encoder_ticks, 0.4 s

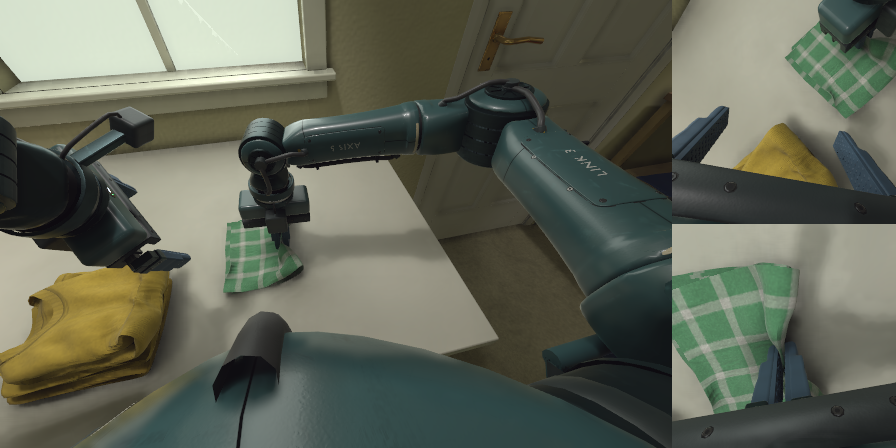R joints 89 14 -97 93 -91 81 81, 434 11 820, 0 5 -100, -5 -100 -5, 5. L joints 126 51 -110 141 79 -77 30, 382 165 967, 52 -1 -85, -74 -49 -45, 110. Torso joints 299. Base. Head -14 48. Camera 106 -19 1224, 64 -16 -75, -24 -97 0
3056,2212,950,3104,1012,2965,2972,5,3486,2634,801,3652,2951,1170,2384,110,299,0,0,2048,1891,2599

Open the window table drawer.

3102,2190,981,3096,1054,3020,2964,2,3486,2634,801,3652,2951,1170,2384,110,299,0,0,2048,1891,2599
